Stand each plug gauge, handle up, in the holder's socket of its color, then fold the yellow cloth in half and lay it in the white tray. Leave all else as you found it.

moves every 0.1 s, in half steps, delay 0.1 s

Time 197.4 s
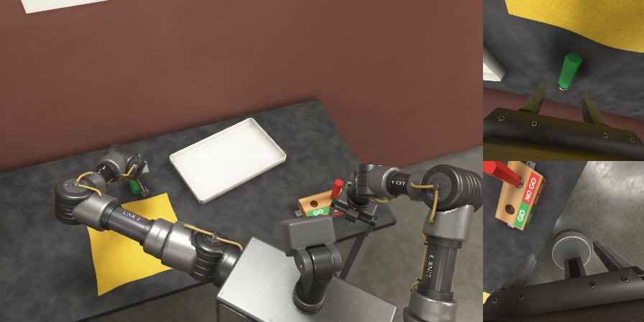C551 R591809431500600500588500452110e618698388 L407837498480584550407500464060e398750413

hold
hold
hold
hold
hold
L502500500
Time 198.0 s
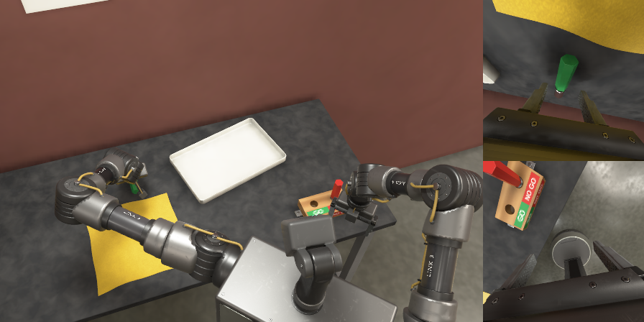C551 R591809431500600500588500452110e618698388 L406839498480584550407500463060e399750413

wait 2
L500500500
L500510502
L500522502
L502534502
L502540502
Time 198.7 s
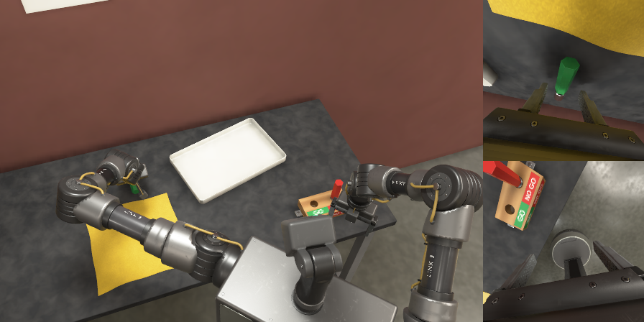C551 R591809431500600500588500452110e618698388 L406842499480584550407500463060e399751414

L502534502
L500520502
L500508500
L500502498
hold
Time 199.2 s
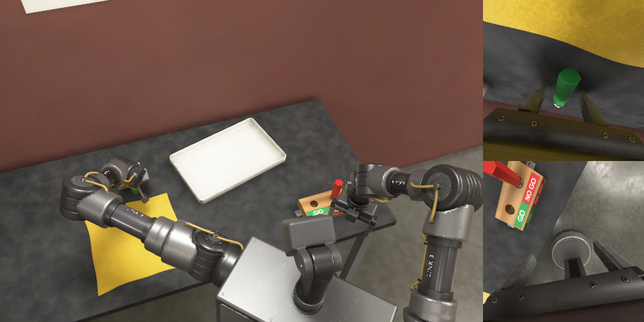C551 R591809431500600500588500452110e618698388 L407848499480584550407500463060e400753417

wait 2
L500500500500500500460
L500500500500500500460
L500500500500500500460
L500498500500500500460
L500498500500500500460
L500498498502500500470
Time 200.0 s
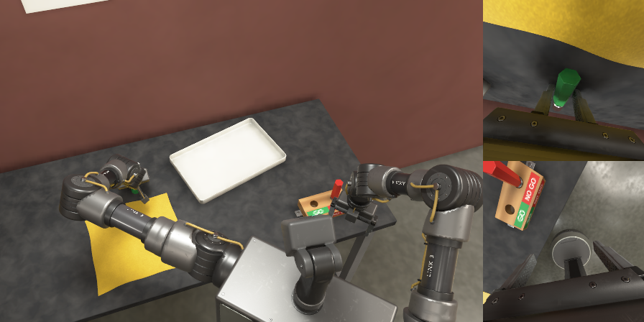C551 R591809431500600500588500452110e618698388 L407848499480584550407500463030e400753417

hold
hold
L500494500
L502484500500500500500
L511460498499498494500
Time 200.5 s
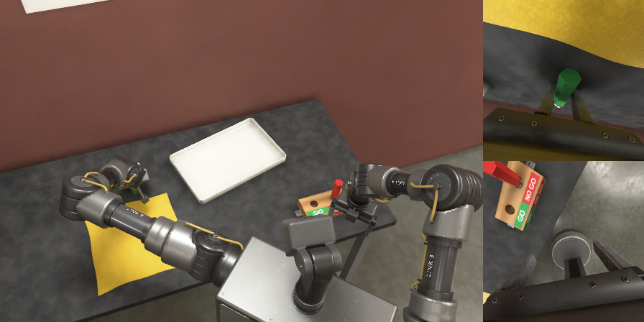C551 R591809431500600500588500452110e618698388 L407848499480584550407500463030e400753417

L524434495499494485500
L542412492499488475500
L565400491497484465500
L584402486494482458500e493496482
L601412484491480453500
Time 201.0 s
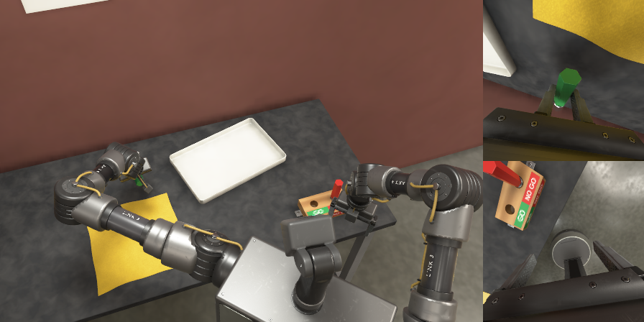C551 R591809431500600500588500452110e618698388 L414832498490587548411514457030e398749412

L614428482491480453500
L624444480489480455500
L631458477488482459500
L637470477485482462500
L637480477485484464500
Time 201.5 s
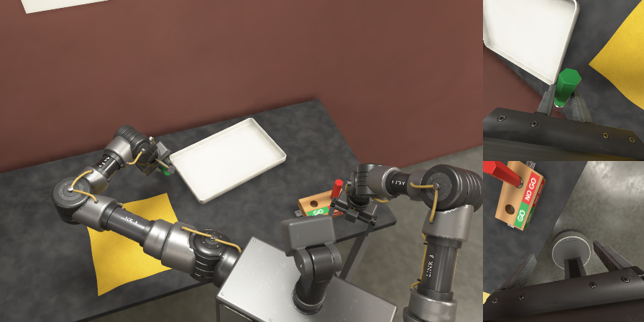C551 R591809431500600500588500452110e618698388 L442816494517589542430541441030e399750413

L639488479483484464500
L639492477483484464500
L637494477480484465500
L638496475480484465500
L638496475478486465500
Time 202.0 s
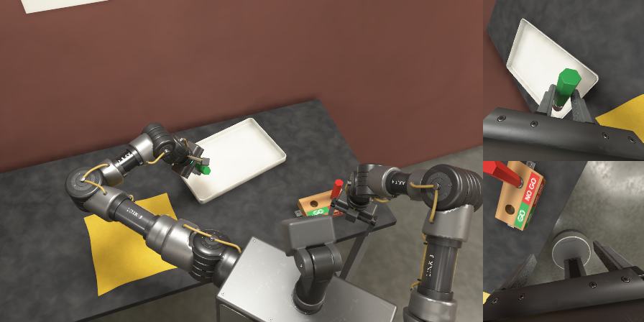C551 R591809431500600500588500452110e618698388 L476813488538587533454548426030e404754425

L638496475476486467500
L638494475476486469500
L635494476476486469500e551522561
L636494474474486468500
L636492474473488470500
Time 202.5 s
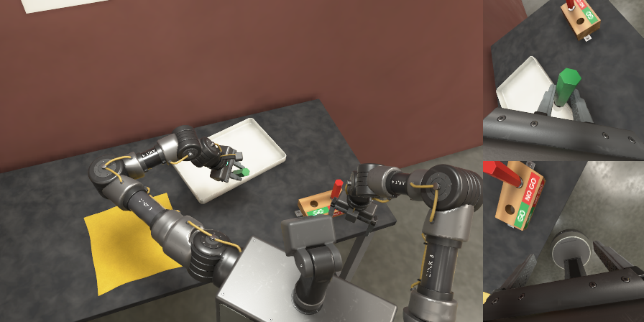C551 R591809431500600500588500452110e618698388 L511813483557579523478542412030e415761441

L634494474473490472500
L633496476473490474500
L633498478474490476500
L633504476474492476500
L631510476472492476500e586550540
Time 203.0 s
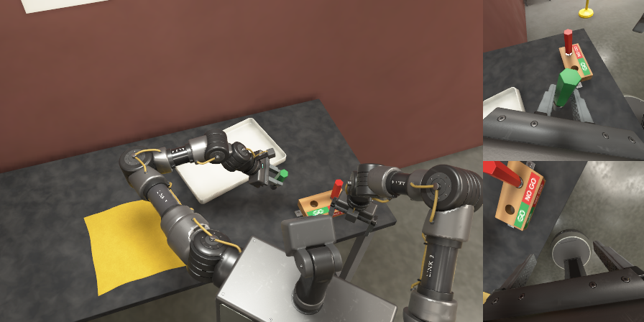C551 R591809431500600500588500452110e618698388 L544812477573567512494523403030e434770456

L619518477472492478500e578550530
L599526483475494481500e568552518
L570528488482496486500e549546508
L542522492489498492500e530528504
L519512496
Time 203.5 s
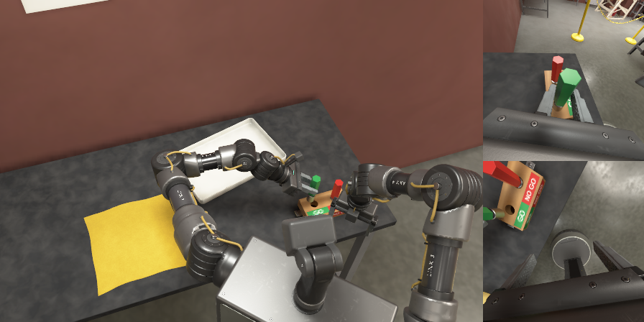C551 R591809431500600500588500452110e618698388 L572818473583556502502501400030e452782463

hold
L500500500
hold
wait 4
L498498500
L498498500500500498500
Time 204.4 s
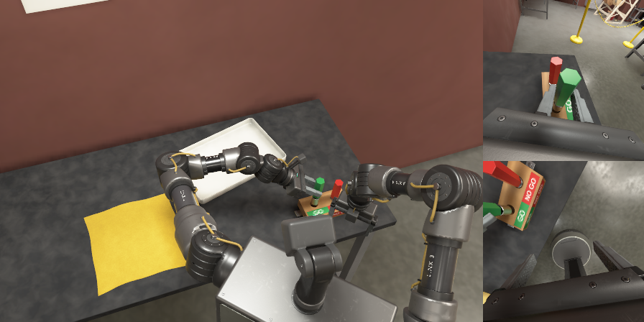C551 R591809431500600500588500452110e618698388 L574819472584554502502499400030e454784463

hold
hold
hold
L500500498
L500504500
L500508500
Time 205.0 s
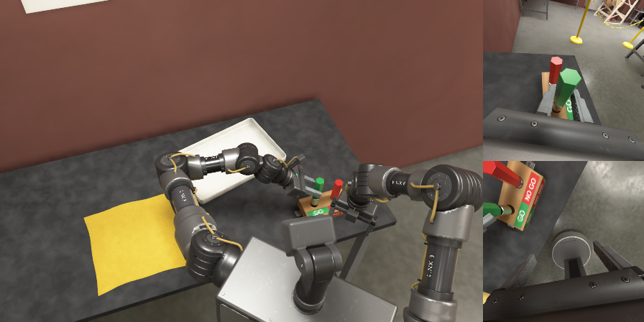C551 R591809431500600500588500452110e618698388 L574820472584554502502500400030e454784463

L500510500
L500512500
L500512500
L500510498
L500510498
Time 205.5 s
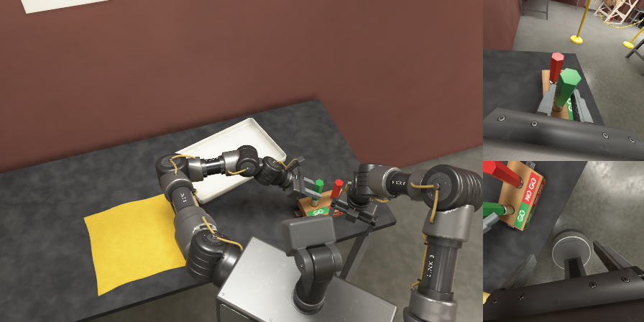C551 R591809431500600500588500452110e618698388 L574823472584554502502500400030e454786462

L500510498
L498510500
L498510500
L500510500
L500510498
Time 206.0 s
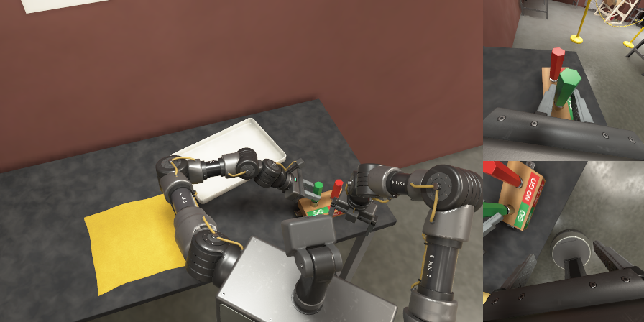C551 R591809431500600500588500452110e618698388 L574826472584554502502500400030e454787462

L500510498
L500512500
L500510500
L500510500
L500510498
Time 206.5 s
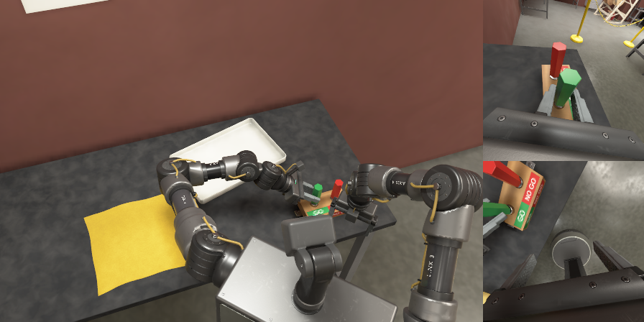C551 R591809431500600500588500452110e618698388 L574829472584554502502500400030e454789461

L498508498
L500498500
L500498500
hold
hold
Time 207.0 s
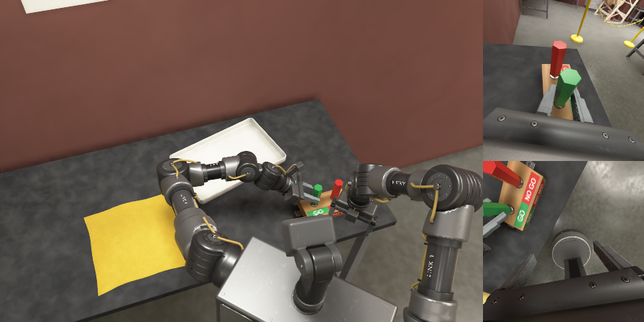C551 R591809431500600500588500452110e618698388 L574830472584554502502500400030e454790461

hold
hold
L500500498500500500530
hold
hold
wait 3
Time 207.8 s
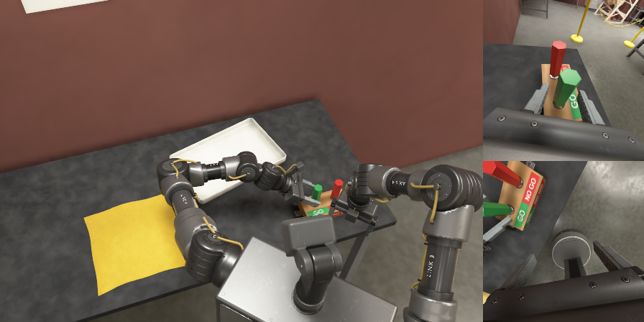C551 R591809431500600500588500452110e618698388 L574830472584554502502500400060e454790461

L498498500
L492492500
L484484499
L472470498
L459458500
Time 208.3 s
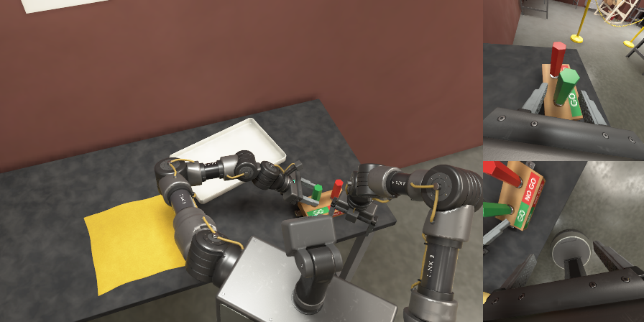C551 R591809431500600500588500452110e618698388 L572828472584554502502500400060e453789461

L453448499
L453448499
L465458499
L478470500
hold
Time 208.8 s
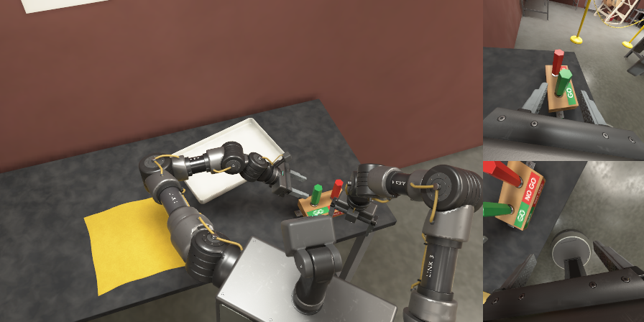C551 R591809431500600500588500452110e618698388 L562816472584554502502500400060e443781459

hold
L500500500
hold
hold
B500500502
B501500506
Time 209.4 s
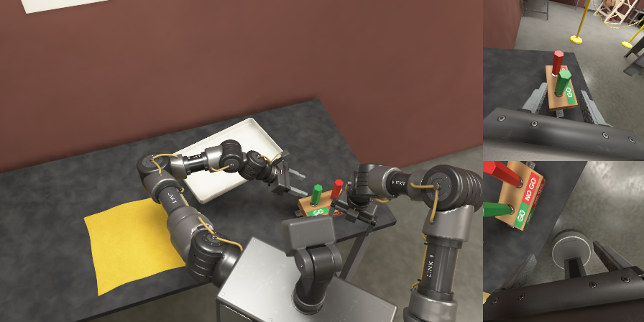C551 R591809431500600500588500452110e618698388 L561815472584554502502500400060e441780458

B502500513
B504500521
B505500528
R498500501 L498500500 B506500534
L498500499 B507500540
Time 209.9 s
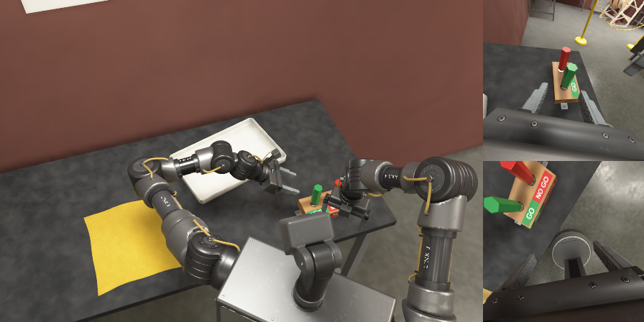C551 R585809436500600500591500458110e615698394 L552815475584554507509500400060e435780454

B509500547
B510500554
L497500501 B510501559
B511501563
B512501567
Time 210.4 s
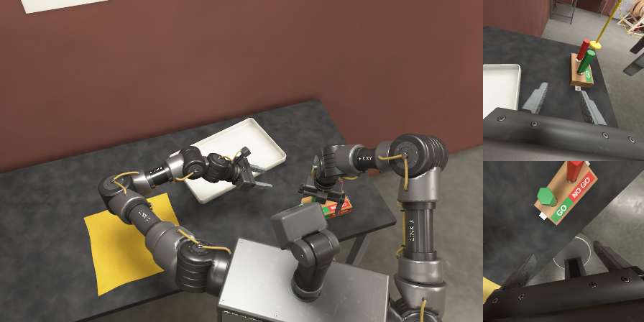C551 R566809448500600500597500476110e605698411 L527815480581554523528500404060e417779438

R498500499 B513501572
B513501576
B514501580
L498500499500498500500 B515501582
B515501585
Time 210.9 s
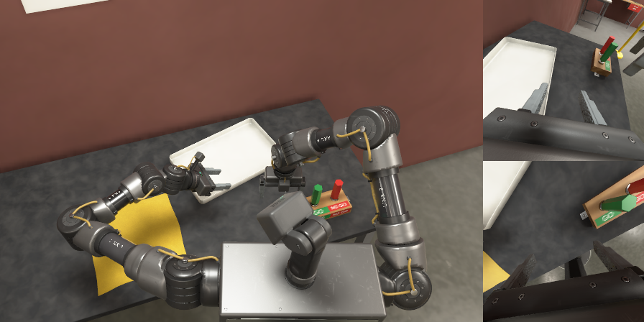C551 R536809459500600500600500503110e583698433 L489815479572554544553500415060e395779409

R500498500 B515501587
B515501587
B516501587
B516501588
B516501588
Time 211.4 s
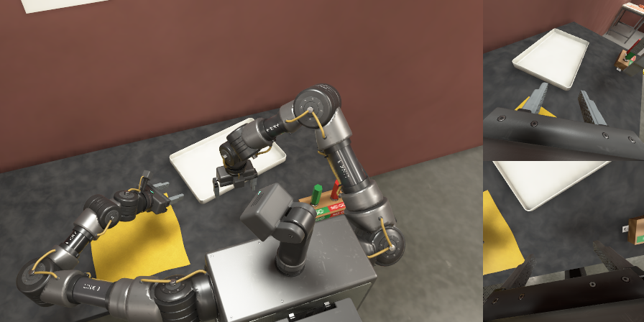C551 R498809460500600500594500535110e552698451 L448815464554554565577500436060e380779369

B515501586
B515501583
B514501582
B514501578
R502500500 B513501575
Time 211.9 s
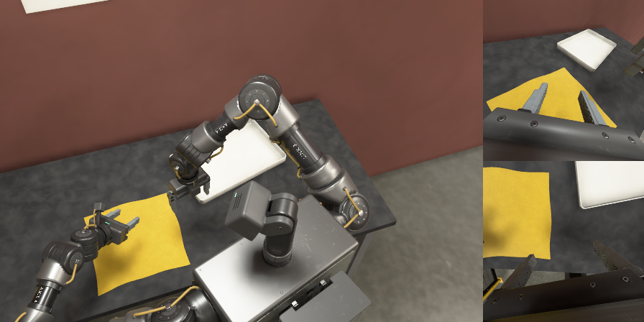C551 R463809450500600500579500561110e517698458 L414815439532554578593499463060e379779327

B513501571
B512501567
B511501560
B510501556
B509501550
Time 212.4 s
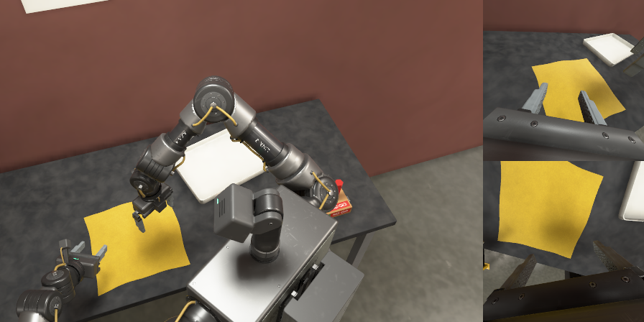C551 R439809435500600500562500579110e488698455 L394815412512554583599499487060e387779294

B508501544
R502500502 L502500502 B507501537
B506501532
B504501524
B503501517
